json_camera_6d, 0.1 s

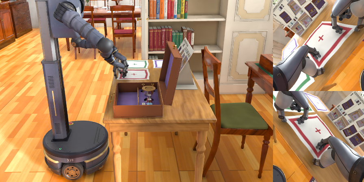R -126 -111 2145, 2 92 39, 93 -16 32, 40, tips 16 19 125, 24 74 126, 6 75 125, -10 41 66, -22 39 60. L -121 -177 2303, 2 92 39, -95 -11 31, 40, tips 15 -19 124, 23 -74 125, 6 -73 125, -10 -40 66, -21 -39 59. Base. Camera 742, -2 -92 -39
{"right": {"position": [-0.126, -0.111, 2.145], "rotation": [-0.358, -0.360, 0.861, 0.933, -0.159, 0.322], "gripper": 0.040, "thumb": [0.016, 0.019, 0.125], "index": [0.024, 0.074, 0.126], "middle": [0.006, 0.075, 0.125], "ring": [-0.010, 0.041, 0.066], "little": [-0.022, 0.039, 0.060]}, "left": {"position": [-0.121, -0.177, 2.303], "rotation": [-0.325, 0.375, -0.868, -0.945, -0.112, 0.306], "gripper": 0.040, "thumb": [0.015, -0.019, 0.124], "index": [0.023, -0.074, 0.125], "middle": [0.006, -0.073, 0.125], "ring": [-0.010, -0.040, 0.066], "little": [-0.021, -0.039, 0.059]}, "base": [0.000, 0.000, 0.000]}

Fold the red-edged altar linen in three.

{"right": {"position": [-0.126, -0.108, 2.147], "rotation": [-0.356, -0.360, 0.862, 0.934, -0.157, 0.320], "gripper": 0.040, "thumb": [0.017, 0.020, 0.124], "index": [0.024, 0.075, 0.125], "middle": [0.006, 0.075, 0.125], "ring": [-0.010, 0.041, 0.065], "little": [-0.021, 0.039, 0.059]}, "left": {"position": [-0.122, -0.174, 2.305], "rotation": [-0.324, 0.375, -0.868, -0.946, -0.115, 0.304], "gripper": 0.040, "thumb": [0.016, -0.019, 0.124], "index": [0.024, -0.074, 0.126], "middle": [0.006, -0.074, 0.125], "ring": [-0.010, -0.040, 0.066], "little": [-0.021, -0.039, 0.060]}, "base": [0.000, 0.000, 0.000]}
